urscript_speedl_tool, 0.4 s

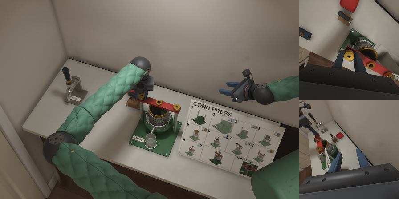R 326 1345 999, -60 56 57, 69 1 72, 44. L -48 1425 1015, 0 100 0, 100 0 -5, 29. Base. Camera 2482, -1 82 57, 100 1 0

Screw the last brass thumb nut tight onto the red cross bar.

speedl(in_tool([0.000, 0.000, 0.000, 0.00, 0.00, 0.00]), a=5) # right
rq_move(153) # right
speedl(in_tool([0.000, -0.002, 0.000, 0.00, 0.00, 0.29]), a=5) # left
rq_move(210) # left
set_base([0.000, 0.000, 0.000])
